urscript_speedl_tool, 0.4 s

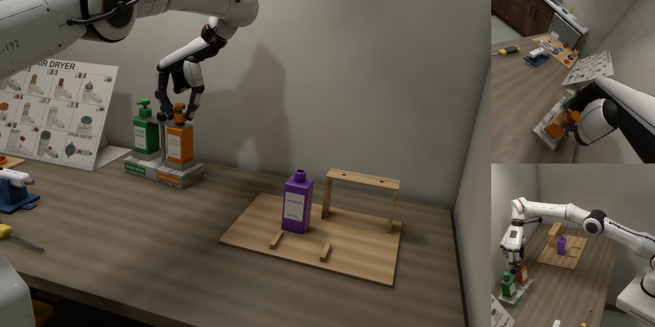R -153 299 1073, 0 100 0, -94 0 34, 23, tips 22 43 176, 34 88 178, 9 88 178, -14 61 79, -31 59 72. Base. Camera 1306, 1 37 93, 100 -4 0

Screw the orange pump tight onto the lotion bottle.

speedl(in_tool([0.001, -0.001, 0.008, 0.00, 0.00, 0.00]), a=5)
rq_move(240)
set_thumb([0.000, 0.000, 0.000])
set_index([0.000, 0.000, 0.000])
set_middle([0.000, 0.000, 0.000])
set_ring([0.000, 0.000, 0.000])
set_little([0.000, 0.000, 0.000])
set_base([0.000, 0.000, 0.000])
